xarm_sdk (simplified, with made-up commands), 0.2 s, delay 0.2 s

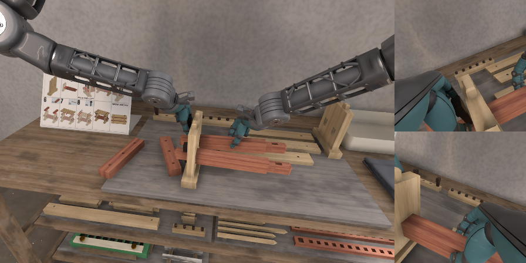R 169 -171 121, -11 31 -94, 94 34 0, 25, tips 15 26 124, 23 67 125, 6 66 125, -10 43 56. L 123 -25 159, 14 -25 -96, -95 -30 -6, 21, tips 15 -22 124, 15 -72 125, 6 -44 70, -10 -41 63. Base. Camera -471 -298 544, 79 32 -52, 40 -92 4
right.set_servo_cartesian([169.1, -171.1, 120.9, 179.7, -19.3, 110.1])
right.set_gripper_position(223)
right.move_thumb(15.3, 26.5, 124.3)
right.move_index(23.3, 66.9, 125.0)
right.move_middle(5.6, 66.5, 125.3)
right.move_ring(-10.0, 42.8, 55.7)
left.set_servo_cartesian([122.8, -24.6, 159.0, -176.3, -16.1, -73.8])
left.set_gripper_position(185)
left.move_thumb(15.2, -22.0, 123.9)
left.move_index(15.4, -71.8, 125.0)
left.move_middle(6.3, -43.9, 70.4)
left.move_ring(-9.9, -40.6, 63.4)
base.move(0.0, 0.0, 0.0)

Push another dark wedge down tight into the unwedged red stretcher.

right.set_servo_cartesian([169.4, -171.5, 122.0, 179.8, -19.3, 110.0])
right.set_gripper_position(90)
right.move_thumb(16.8, 41.6, 120.2)
right.move_index(22.5, 57.9, 122.3)
right.move_middle(5.4, 59.7, 123.2)
left.set_servo_cartesian([123.0, -23.8, 178.8, -177.9, -15.6, -74.0])
left.set_gripper_position(180)
left.move_thumb(15.1, -22.2, 123.9)
left.move_index(15.1, -71.4, 125.1)
left.move_middle(6.3, -43.7, 74.5)
left.move_ring(-9.8, -40.2, 65.4)
